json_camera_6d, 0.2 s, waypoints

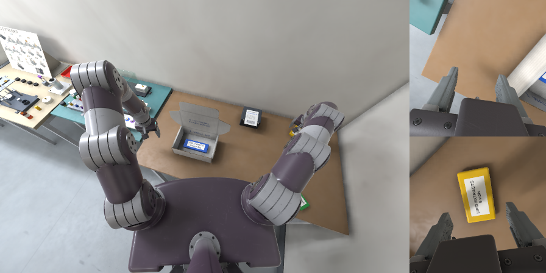R 576 -39 937, 17 34 92, 69 63 -36, 85. L -288 -9 836, 0 49 87, 100 -6 4, 60. Base. Camera 853, 0 -49 -87
{"right": {"position": [0.576, -0.039, 0.937], "rotation": [0.706, -0.696, 0.128, 0.687, 0.630, -0.362], "gripper": 0.085}, "left": {"position": [-0.288, -0.009, 0.836], "rotation": [-0.071, -0.868, 0.492, 0.997, -0.061, 0.037], "gripper": 0.060}, "base": [0.000, 0.000, 0.000]}

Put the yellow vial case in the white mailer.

{"right": {"position": [0.587, -0.035, 0.962], "rotation": [0.705, -0.699, 0.125, 0.688, 0.629, -0.362], "gripper": 0.085}, "left": {"position": [-0.288, -0.009, 0.836], "rotation": [-0.071, -0.868, 0.492, 0.997, -0.062, 0.036], "gripper": 0.060}, "base": [0.000, 0.000, 0.000]}
